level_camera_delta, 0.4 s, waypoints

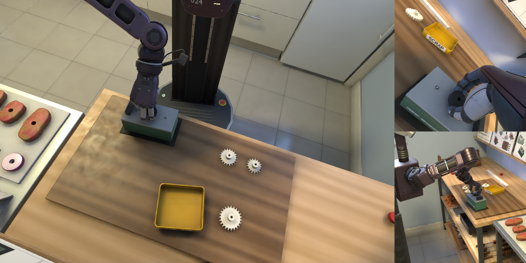R -74 567 364, 0 100 0, -19 0 -98, 23, tips 12 21 104, 20 57 105, 5 57 105, -8 34 49, -18 34 44. Base. Camera 665, 8 88 47, 100 -9 0

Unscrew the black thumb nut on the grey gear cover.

R500500501501411499486t500516495i498491497m501490497r500501499l500501499 B500500500
